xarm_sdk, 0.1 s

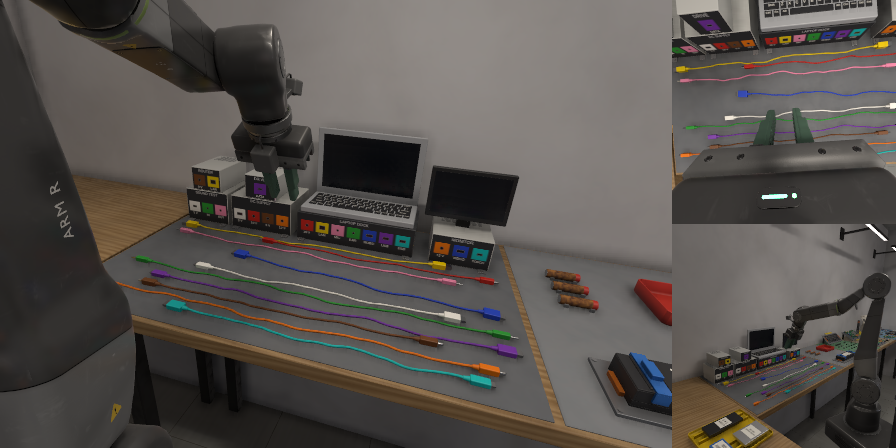R 485 147 191, 42 13 -90, 29 -96 0, 24. Base. Camera 27 -227 392, 79 46 -40, 53 -85 6
arm.set_servo_cartesian([484.7, 147.3, 191.1, -179.8, -26.1, 16.7])
arm.set_gripper_position(185)
base.move(0.0, 0.0, 0.0)

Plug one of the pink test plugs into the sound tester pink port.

arm.set_servo_cartesian([484.1, 147.1, 171.8, -179.8, -26.1, 16.7])
base.move(-0.2, -0.3, 0.0)
